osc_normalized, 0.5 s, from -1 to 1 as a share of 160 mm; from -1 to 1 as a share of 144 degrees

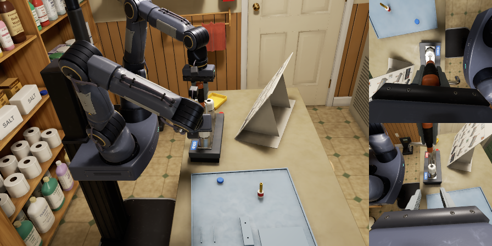R 391 -251 284, -1 71 -71, 100 1 0, 48. L 397 -59 295, 0 0 -100, -99 17 0, 29. Base. Camera 488 -1055 867, -13 81 -57, 99 10 -10

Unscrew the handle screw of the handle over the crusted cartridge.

[0.000, 0.000, 0.000, 0.000, 0.000, 0.000, 0.12, 0.001, 0.014, 0.208, -0.001, -0.001, -0.019, 1.00, 0.000, 0.000, 0.000]
